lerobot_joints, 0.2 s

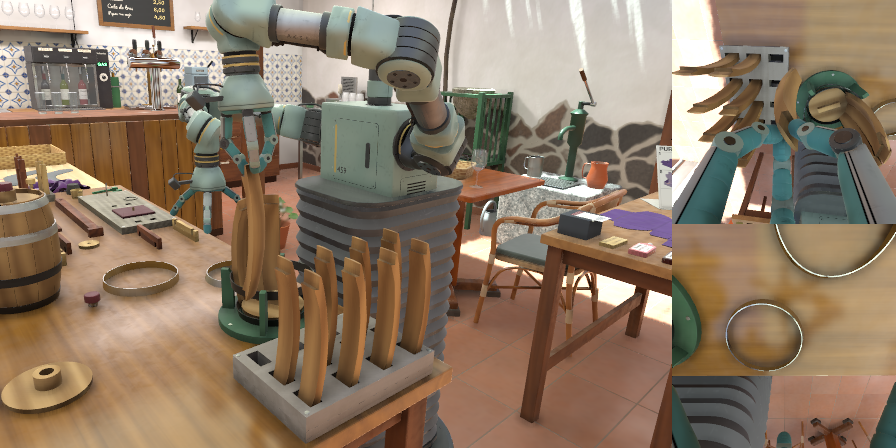R joints 105 52 -107 127 -115 96 -15, 391 -231 149, -1 0 -100, -50 -87 0, 142, tips 0 -108 127, 96 55 129, -95 55 129. L joints 126 26 -108 77 -107 129 -58, 517 191 380, -6 10 -99, 52 -85 -11, 4, tips 0 14 147, 5 -6 144, -5 -6 144. Torso joints 372. Base. Camera 966 925 545, -63 -72 -30, -76 65 3
{"right_j1.pos": 105.1, "right_j2.pos": 51.8, "right_j3.pos": -107.1, "right_j4.pos": 127.4, "right_j5.pos": -114.8, "right_j6.pos": 96.3, "right_j7.pos": -15.3, "right_grip.pos": 100, "right_thumb_x.pos": 0.0, "right_thumb_y.pos": -108.3, "right_thumb_z.pos": 127.4, "right_index_x.pos": 95.6, "right_index_y.pos": 54.5, "right_index_z.pos": 128.7, "right_middle_x.pos": -94.6, "right_middle_y.pos": 54.8, "right_middle_z.pos": 129.2, "left_j1.pos": 126.2, "left_j2.pos": 26.4, "left_j3.pos": -108.0, "left_j4.pos": 77.3, "left_j5.pos": -106.8, "left_j6.pos": 129.1, "left_j7.pos": -57.6, "left_grip.pos": 3, "left_thumb_x.pos": 0.0, "left_thumb_y.pos": 13.8, "left_thumb_z.pos": 147.3, "left_index_x.pos": 5.4, "left_index_y.pos": -5.9, "left_index_z.pos": 144.0, "left_middle_x.pos": -5.2, "left_middle_y.pos": -5.8, "left_middle_z.pos": 144.3, "t1.pos": 372.0, "forward.pos": 0.0, "left.pos": 0.0, "turn_left.pos": 0.0}

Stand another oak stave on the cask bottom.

{"right_j1.pos": 105.1, "right_j2.pos": 51.8, "right_j3.pos": -107.0, "right_j4.pos": 127.4, "right_j5.pos": -114.8, "right_j6.pos": 96.3, "right_j7.pos": -15.3, "right_grip.pos": 100, "right_thumb_x.pos": 0.0, "right_thumb_y.pos": -109.1, "right_thumb_z.pos": 126.6, "right_index_x.pos": 95.7, "right_index_y.pos": 54.7, "right_index_z.pos": 128.5, "right_middle_x.pos": -96.1, "right_middle_y.pos": 54.9, "right_middle_z.pos": 127.8, "left_j1.pos": 126.2, "left_j2.pos": 25.5, "left_j3.pos": -105.6, "left_j4.pos": 81.5, "left_j5.pos": -106.3, "left_j6.pos": 126.5, "left_j7.pos": -74.6, "left_grip.pos": 9, "left_thumb_x.pos": 0.0, "left_thumb_y.pos": -9.9, "left_thumb_z.pos": 134.0, "left_index_x.pos": -14.0, "left_index_y.pos": 8.2, "left_index_z.pos": 128.2, "left_middle_x.pos": 14.3, "left_middle_y.pos": 8.4, "left_middle_z.pos": 128.4, "t1.pos": 372.1, "forward.pos": 0.0, "left.pos": 0.0, "turn_left.pos": 0.0}
